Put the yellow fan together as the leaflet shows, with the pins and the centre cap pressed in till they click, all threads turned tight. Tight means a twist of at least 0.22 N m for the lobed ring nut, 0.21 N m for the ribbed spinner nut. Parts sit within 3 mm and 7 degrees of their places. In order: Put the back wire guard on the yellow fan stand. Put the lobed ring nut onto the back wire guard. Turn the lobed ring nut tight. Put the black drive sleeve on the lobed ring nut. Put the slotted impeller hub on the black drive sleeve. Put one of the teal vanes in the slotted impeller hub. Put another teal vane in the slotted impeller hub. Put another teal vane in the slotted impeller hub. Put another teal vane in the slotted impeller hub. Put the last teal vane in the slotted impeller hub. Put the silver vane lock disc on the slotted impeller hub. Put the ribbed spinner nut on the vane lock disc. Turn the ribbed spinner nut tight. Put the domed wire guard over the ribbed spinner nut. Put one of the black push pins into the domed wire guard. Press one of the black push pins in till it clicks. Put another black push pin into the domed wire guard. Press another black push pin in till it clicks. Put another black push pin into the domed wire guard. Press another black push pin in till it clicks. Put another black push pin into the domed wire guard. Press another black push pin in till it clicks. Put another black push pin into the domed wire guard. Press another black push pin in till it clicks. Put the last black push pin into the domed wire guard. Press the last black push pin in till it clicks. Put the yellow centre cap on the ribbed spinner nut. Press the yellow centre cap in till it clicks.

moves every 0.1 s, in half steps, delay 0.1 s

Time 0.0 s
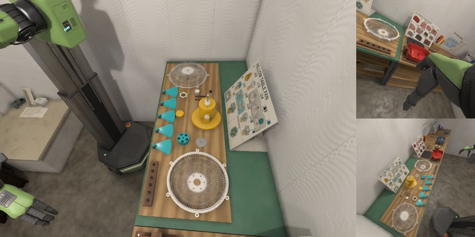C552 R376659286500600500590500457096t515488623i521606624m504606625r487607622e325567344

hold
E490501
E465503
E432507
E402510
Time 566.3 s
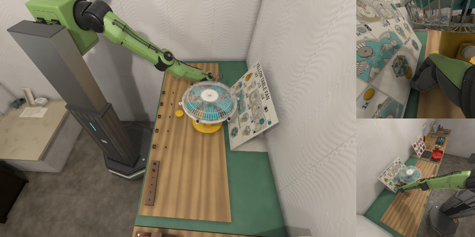C552 R557719434560579489484499401000t515537624i517554626m507544574r490540566e472642455

Ri501491497m500500497r500500497
Rm500500497
Rm500500497r500500497
R498498501500502500500
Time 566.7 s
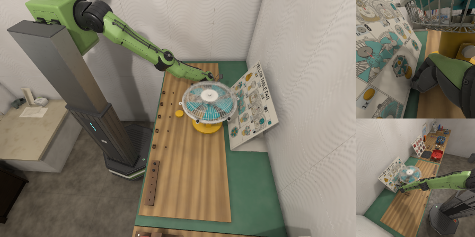C552 R557719434560579489484499401000t515537624i517552626m507544570r490540562e472642455

R498494501500506500500i501492497m500500497r500501497
R497488503500510500500
R495484507500514500500
R493482511500516500500t501509497m500500497r500501498
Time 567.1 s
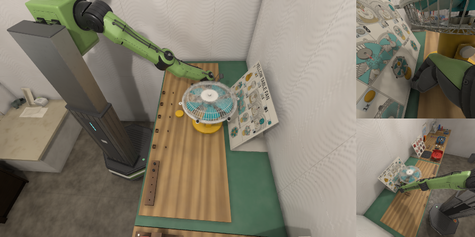C552 R557718434559579487480499402000t515537624i516552626m507544566r490541558e473641456

R491482515500516500500
R489484522500514500500
R490486532500510500500
R491488536
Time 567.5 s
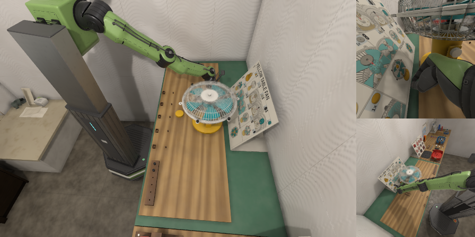C552 R555715437558579480469499405000t515537624i516553626m507544563r490542556e474640460

R491490539500502500500
R491494536
R491494530501500502500
R495496519
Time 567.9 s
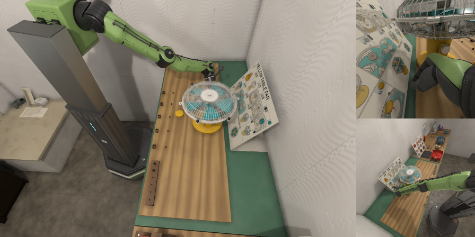C552 R553712445557579479467499406000t515537624i516553626m507544563r490542556e473641460

R498498510
hold
hold
hold
hold
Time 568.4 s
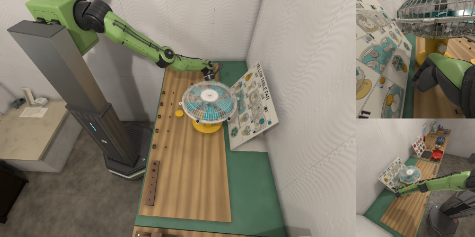C552 R553712447557580479467499406000t515537624i516553626m507544563r490542556e473641460

R500496510500496503500
R499492521498492510500
R497488534496486517500
R497484544495480522500
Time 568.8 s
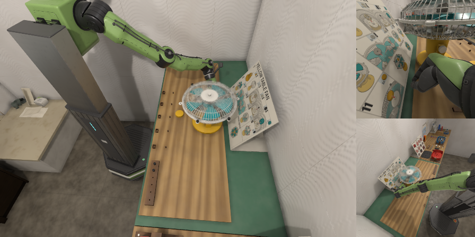C552 R553711449555581480469497405000t515537624i516553626m507544563r490542556e473641460

R497482549495476525500
R497482549496474524500
R495482551496474524500
R495484551496472524500
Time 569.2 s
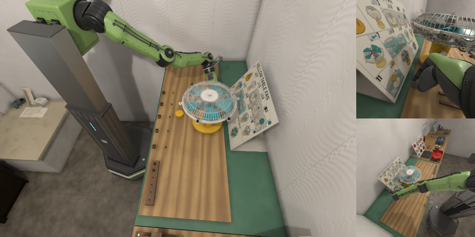C552 R551708461541590486489489401000t515537624i516553626m507544563r490542556e473641462

R494488549497472521500
R491490549498472520500
R490494547498472520500
R490496547498470520500
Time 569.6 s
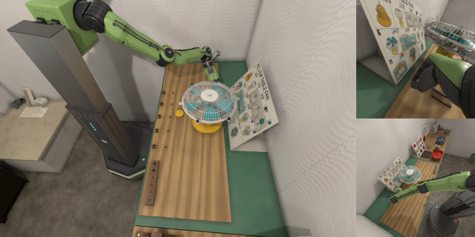C552 R550706470530595490509487401000t515537624i516553626m507544563r490542556e473641463

R489498546498468520500t502508497i501492497m500501499r500501499
R489500546498468517500
R487504544498470517500
R486504546498468517500
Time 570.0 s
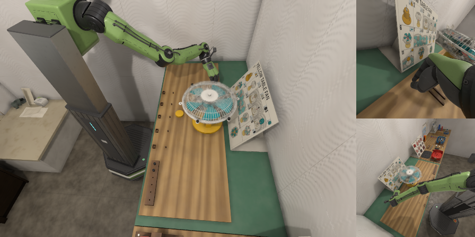C552 R546705482517598494536488407000t515537624i516553626m507545563r490543556e472642464

R486502546499468514500
R487502544499466514500
R487504544499466514500
R486504546500466513500
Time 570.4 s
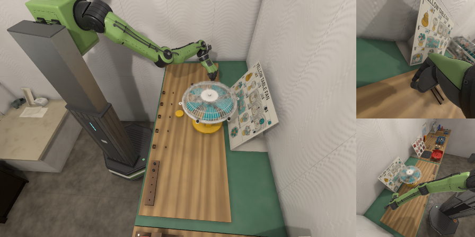C552 R543706490509599495556491417000t515537624i516552626m507545562r490543555e471644465

R486504546499466511500
R487502544500466510500
R486502546499466508500
R486504546499466508500
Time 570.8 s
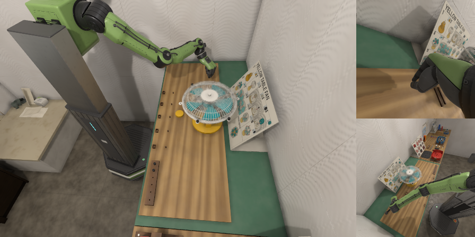C552 R540707499501600495575495434000t515537624i516552626m507545562r490543555e469645466

R488508541499466508500
R489510537498464507500
R490514529498464504500
R494520521497466503500
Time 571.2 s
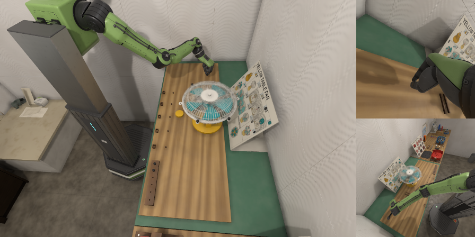C552 R537708509497600493591500459000t515537624i516552626m507545562r490543555e467647467

R497522513495468504500
R499522508496472501500
R501518504496478501500
R500514503497484500500
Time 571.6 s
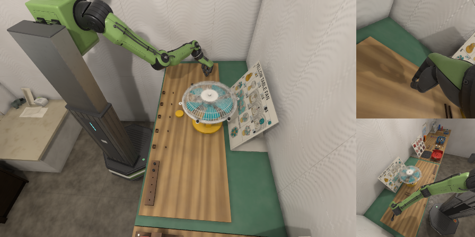C552 R536712511497599489598500478000t515537624i516552626m507545562r490543555e465649466

R500506503500492500500
R498502501
R500500500500500500500
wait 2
R500506500500498500500
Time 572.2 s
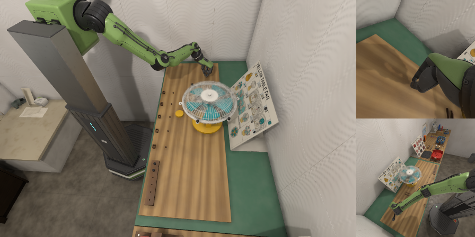C552 R536714511498599488599500486000t515537624i516552626m507545562r490543555e465649465

R498512501500494500500
R498514501500492500500
R498510501500492500500
R499506506500494500500
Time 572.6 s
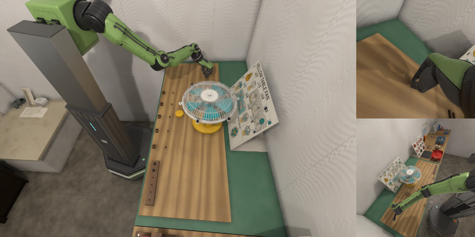C552 R536716511498599488599500488000t515537624i516552626m507545562r490543555e465650465

R501504507500494500500
R501504507500494500500
R499506506500494500500
R499504506500494500500
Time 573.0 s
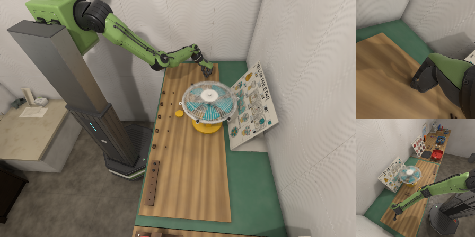C552 R537717512499599487600500494000t515537624i516552626m507545562r490543555e464650466

R501504504500494500500
hold
hold
Rt501506498i501495498
